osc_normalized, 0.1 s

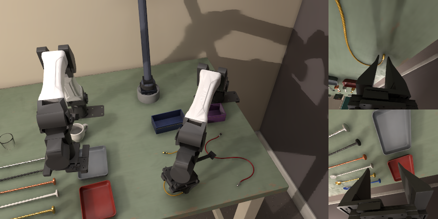R 400 -294 117, 1 -3 -100, 4 100 -3, 75. L 498 63 17, 12 -24 -96, 93 35 3, 22. Camera 1027 -99 924, -71 12 -70, 16 99 0

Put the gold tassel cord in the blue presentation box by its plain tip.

[0.000, 0.000, 0.000, 0.000, 0.000, 0.000, -1.00, 0.000, 0.000, 0.000, -0.002, -0.004, 0.000, 0.41]
